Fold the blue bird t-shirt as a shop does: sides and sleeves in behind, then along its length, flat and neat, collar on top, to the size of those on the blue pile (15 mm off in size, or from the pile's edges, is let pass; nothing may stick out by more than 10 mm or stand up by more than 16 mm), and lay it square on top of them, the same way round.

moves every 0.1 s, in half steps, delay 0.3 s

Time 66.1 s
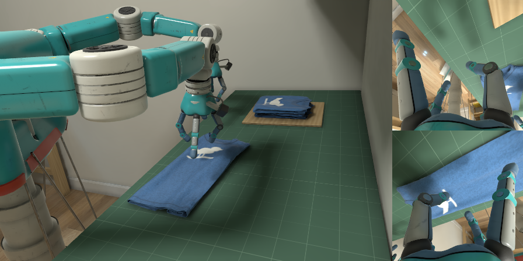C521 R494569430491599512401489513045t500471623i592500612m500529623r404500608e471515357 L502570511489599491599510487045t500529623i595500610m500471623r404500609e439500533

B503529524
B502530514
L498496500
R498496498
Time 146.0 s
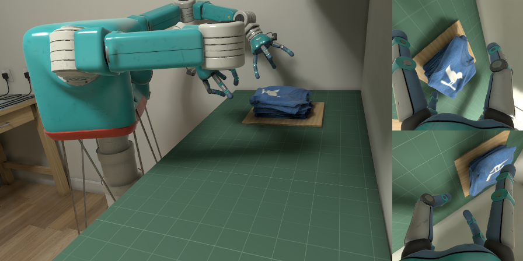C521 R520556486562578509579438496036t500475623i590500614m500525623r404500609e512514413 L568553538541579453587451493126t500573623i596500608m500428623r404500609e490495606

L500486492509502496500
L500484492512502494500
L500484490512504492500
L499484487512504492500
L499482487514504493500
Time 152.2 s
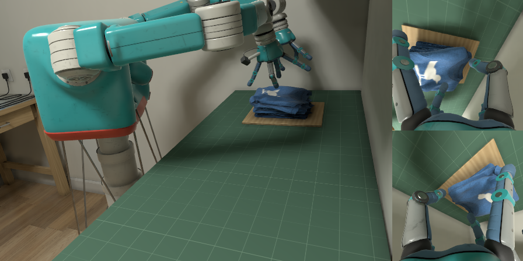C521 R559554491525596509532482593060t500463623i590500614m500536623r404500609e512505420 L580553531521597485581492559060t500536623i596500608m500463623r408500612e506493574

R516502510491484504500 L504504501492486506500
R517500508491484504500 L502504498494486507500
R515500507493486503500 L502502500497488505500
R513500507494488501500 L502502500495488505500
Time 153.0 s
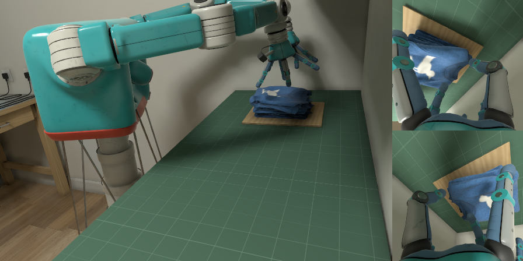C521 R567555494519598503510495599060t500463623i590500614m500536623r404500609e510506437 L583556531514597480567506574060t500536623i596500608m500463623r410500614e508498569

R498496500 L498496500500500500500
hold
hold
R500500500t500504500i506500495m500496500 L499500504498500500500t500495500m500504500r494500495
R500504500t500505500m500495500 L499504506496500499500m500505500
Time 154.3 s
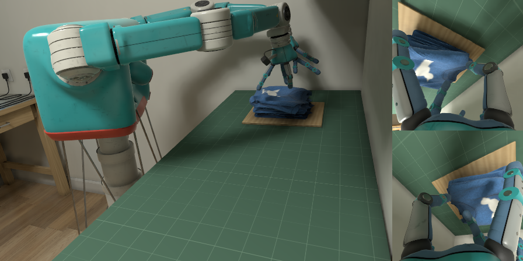C521 R569559495518598502508497600031t500476621i594500610m500521620r406500610e509508442 L583561534514595472565513575043t500528623i596500608m500472623r404500609e507502573

R500512498498502500500 L499516504488502497500i501500499r497500497
R500514498498504500500 L499516504488502497500i501500500r497500497
R498514500 L500516502490502500500i500500501r497500497
R500514498500502500500 L500516500490500500500i500500501
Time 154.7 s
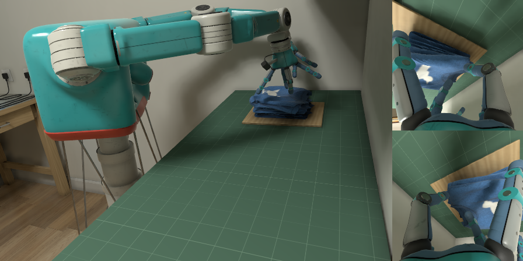C521 R569563495518598502509497600047t500470623i597500608m500530623r403500608e509510442 L583565535513592464566519573036t500525622i595500609m500476622r407500611e507506575

R500514498500502500500 L499516496488500499500
R500512500500502500500 L498516498488502499500
R500512502500502500500 L501516496490502500500i501500499
R500512500500502500500 L501516494490500500500
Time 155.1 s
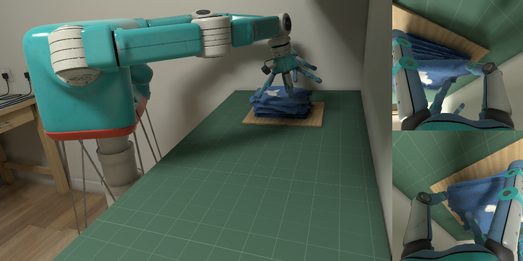C521 R569567494518598500511498599048t500469623i596500608m500531623r403500608e508512443 L584569535514589456566525571041t500527623i596500608m500473623r407500611e507511577

R498512498500502500500 L500512492490500498500
R498510498500502500500 L499512494492502498500
R500508498500502500500 L499510494492502500500
R500508500500502500500 L500510492492500500500
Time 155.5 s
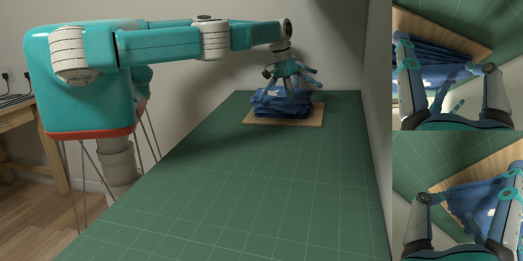C521 R570570494517598500513498599048t500469623i596500608m500531623r403500608e508514445 L584573534514585448567530568042t500528623i595500610m500472623r407500611e507515577

R498508500 L499510494492500498500
R498506500 L499506494494502499500
hold
hold
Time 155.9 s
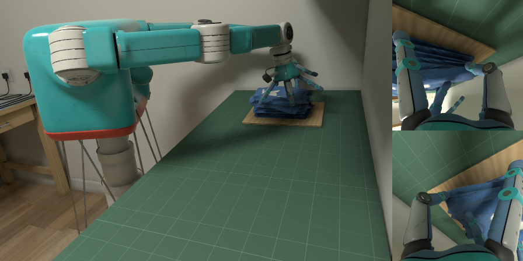C521 R570573494517599500514498599048t500469623i596500608m500531623r403500608e507516446 L585576532514581443567535565042t500528623i595500610m500472623r407500611e507519575

R498496502
hold
Lt500498500m500502500
Lt500488496i500500499m500517494r498500498
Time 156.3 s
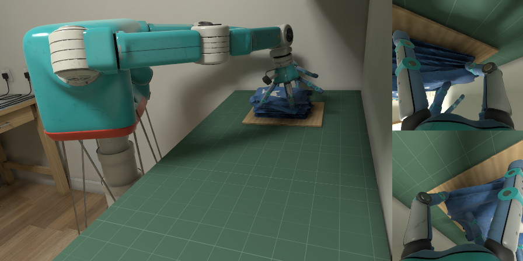C521 R570574494517599500514498599048t500469623i596500608m500531623r403500608e507517446 L585577531514579441568536564042t500528623i595500610m500472623r407500611e507521574

L498498500t500476488i498500502m500533481r501500500
Lt500470482i495500504m500540472r503500502
Lt500482490i494500504m500524485r504500503
L498496500t500492498i495500504m500511496
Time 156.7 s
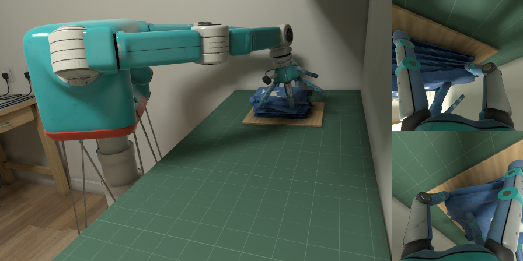C521 R570574494517599500514498599048t500469623i596500608m500531623r403500608e507517446 L585577531514579441568536564036t500525622i595500610m500476622r407500611e507521574

Lt500497500i499500501m500505499r497500498
L498496498t500510506i508500494m500489508r490500492
Lt500501502i506500495m500498504r491500493
Lt500497501i501500499m500501503r498500498
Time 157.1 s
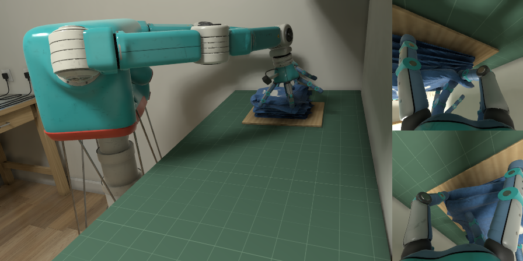C521 R570574494517599500514498599048t500469623i596500608m500531623r403500608e507517446 L585577531514580441568536564001t500509617i588500615m500495614r414500617e507521574

L498498500i498500502r503500502
Lt500498500i501500500m500501501r502500502
Lt500504501i503500497m500494502r497500498
Lt500507502i506500495m500491503r495500495
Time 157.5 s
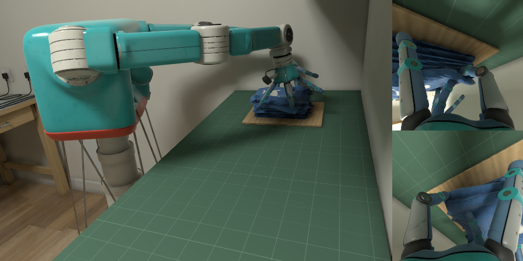C521 R570574494517599500514498599048t500469623i596500608m500531623r403500608e507517446 L585577531514580441568536564008t500512621i592500612m500491619r407500611e507521574

Li506500495m500491503
Lr497500497
Lt500500501i503500497m500498501r497500497
L497496497t500492497i499500500m500512495r498500498
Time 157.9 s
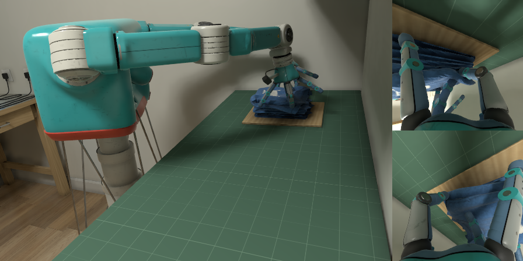C521 R570574494517599500514498599048t500469623i596500608m500531623r403500608e507517446 L585577531514580441568536564011t500514622i591500613m500489621r406500611e507521574

Lt500483491i497500503m500524485r501500500
Lt500478486i495500504m500531477r503500502
L498498500t500487492i495500504m500519487r504500503
Lt500481486i495500504m500527477r503500502
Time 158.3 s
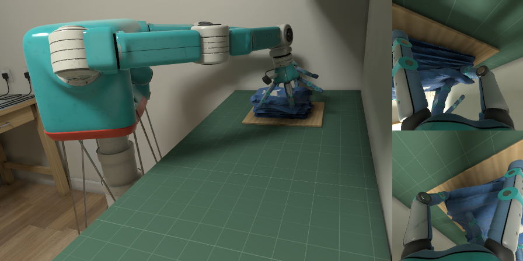C521 R570574494517599500514498599048t500469623i596500608m500531623r403500608e507517446 L585577531514579441568536564019t500516623i596500609m500484623r407500611e507521574

Lt500478482i495500504m500531470
Lt500477481i494500504m500532469r501500500
hold
L498498498t500477481i494500504
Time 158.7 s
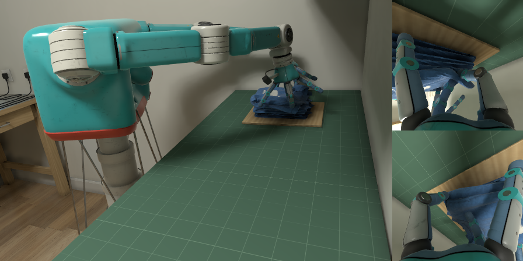C521 R570574494517599500514498599048t500469623i596500608m500531623r403500608e507517446 L585577531514580441568536564001t500508619i590500613m500494619r414500617e507521574

Li494500503m500532468
Li494500503
L498496500t500476480
Li495500502
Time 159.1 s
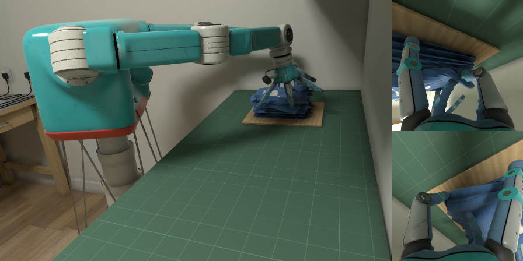C521 R570574494517599500514498599048t500469623i596500608m500531623r403500608e507517446 L585577531514580441568536564001t500508619i585500617m500494619r418500620e507521574

Li495500502
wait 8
R500494502t500496500m500504500
hold
R500494502505502497500
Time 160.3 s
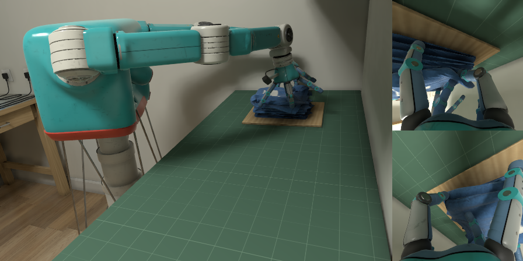C521 R570574494517599500514498599048t500469623i596500608m500531623r403500608e507517446 L585577530513580441568536564001t500508619i577500621m500494619r419500620e507521574

R498498502507502497500e508494475
R496502499504500499500
R498504502
R498504502
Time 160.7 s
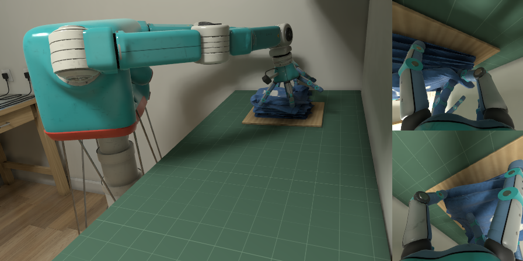C521 R571573495518598502515495599055t500466623i596500608m500534623r403500608e507516445 L585577530513580441568536564001t500508619i577500621m500494619r419500620e507521574

hold
hold
hold
hold
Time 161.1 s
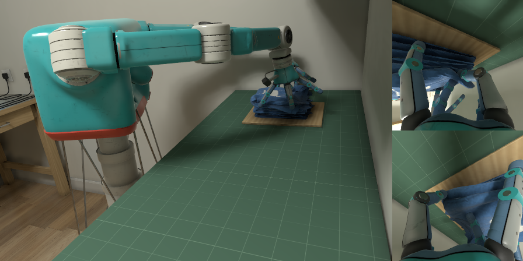C521 R570575495518598503515494599056t500465623i596500608m500534623r403500608e508516444 L585577530513580441568536564001t500508619i576500621m500494619r419500620e507521574

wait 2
R498498500t500503499m500496499r501500501 L497496497
R498500498t500511497i497500503m500484496r504500503 L495494495
Rt500502500i499500500m500497500r500500501 L495492495
R498500498t500511497i497500502m500484495r503500503 L497492495
Rt500499502i501500499m500502502r498500498 L497494495
R498498498t500508498i502500499m500488496r500500501 L497494495
Rt500519492i501500499m500474486r502500502 L497492495
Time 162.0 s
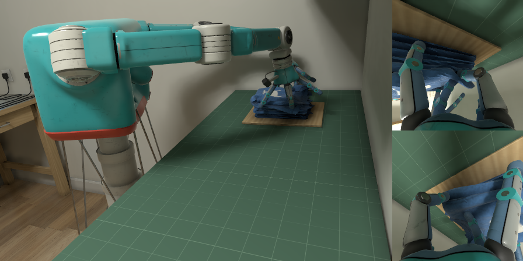C521 R570575495518598503515494599040t500472621i596500609m500526621r406500610e508516444 L584577530513580441568536564001t500508619i576500621m500494619r419500620e507520575

Rt500531481i497500502m500460469r504500504 L495492493
R497496497t500526483i495500504m500467474r505500504 L495492495
Rt500515492i495500504m500481488r506500504 L497492497
Rt500512494i495500504m500484491r505500504 L497494495
